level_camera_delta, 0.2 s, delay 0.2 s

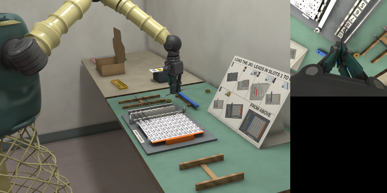R 114 534 1581, 2 100 1, -60 1 80, 2. Base. Camera 642, -2 33 94, 100 7 0

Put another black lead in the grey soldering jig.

R422507433499422501498 B500500500
